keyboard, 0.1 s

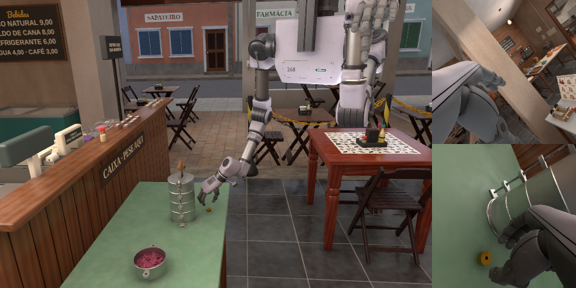R -58 763 1392, -13 95 28, -91 0 -42, 39, tips 15 20 125, 23 74 125, 5 74 126, -11 40 66, -27 38 59. L 325 13 723, -29 82 -49, 46 57 68, 96, tips 15 12 123, 26 -105 124, 5 -106 125, -16 -106 122, -40 -102 103. Base. Camera 1601, -1 31 95, 100 3 0

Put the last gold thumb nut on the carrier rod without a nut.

R> a1 f8
